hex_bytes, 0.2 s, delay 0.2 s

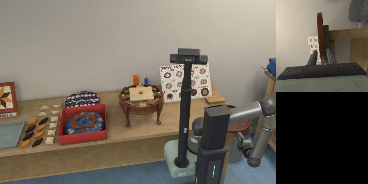R 632 1212 1311, -6 0 100, 0 100 0, 31. Base. Camera 1224, -2 53 85, 100 5 0

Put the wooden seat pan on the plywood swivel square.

7FD802958800800800B76800800800
